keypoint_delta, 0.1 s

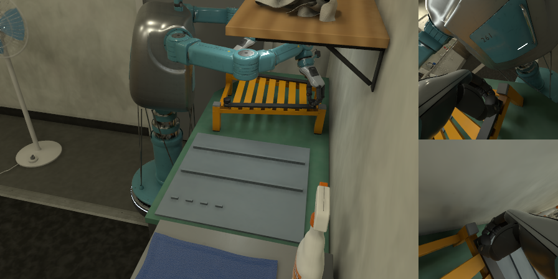R 407 701 1289, 0 100 1, 36 1 -93, 21, tips 14 29 124, 24 65 125, 6 65 125. L 131 702 1621, 0 100 0, 77 0 63, 20, tips 17 -29 124, 25 -63 126, 7 -64 126. Base. Camera 852, 0 57 82, 100 1 0

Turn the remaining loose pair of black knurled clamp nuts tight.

R499499501510501485490500510t504520493i498490497m500493497 L500499500491500486509500512t500471489i497517494m499515494 B500500500
